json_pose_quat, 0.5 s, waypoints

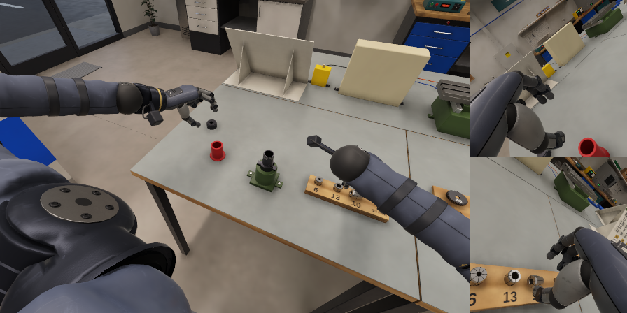R 614 20 966, 20 -10 -98, 95 -23 21, 30, tips 15 16 125, 15 78 125, 6 44 74, -10 40 65, -21 39 59. L 474 455 1063, 47 -17 -87, -84 22 -50, 53, tips 15 -13 124, 24 -80 125, 6 -81 126, -10 -40 66, -21 -39 59. Base. Camera 112 50 1453, 53 43 -73, 62 -78 0
{"right": {"position": [0.614, 0.020, 0.966], "rotation": [0.100, 0.782, 0.614, 0.048], "gripper": 0.030, "thumb": [0.015, 0.016, 0.125], "index": [0.015, 0.078, 0.125], "middle": [0.006, 0.044, 0.074], "ring": [-0.010, 0.040, 0.065], "little": [-0.021, 0.039, 0.059]}, "left": {"position": [0.474, 0.455, 1.063], "rotation": [0.138, -0.586, 0.768, -0.219], "gripper": 0.053, "thumb": [0.015, -0.013, 0.124], "index": [0.024, -0.080, 0.125], "middle": [0.006, -0.081, 0.126], "ring": [-0.010, -0.040, 0.066], "little": [-0.021, -0.039, 0.059]}, "base": [0.000, 0.000, 0.000]}

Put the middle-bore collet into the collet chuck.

{"right": {"position": [0.615, 0.018, 0.945], "rotation": [0.191, 0.602, 0.771, -0.088], "index": [0.015, 0.079, 0.126], "middle": [0.006, 0.043, 0.074], "ring": [-0.010, 0.040, 0.066], "little": [-0.021, 0.039, 0.060]}, "left": {"position": [0.474, 0.455, 1.064], "rotation": [0.138, -0.586, 0.768, -0.218], "middle": [0.006, -0.081, 0.125]}}
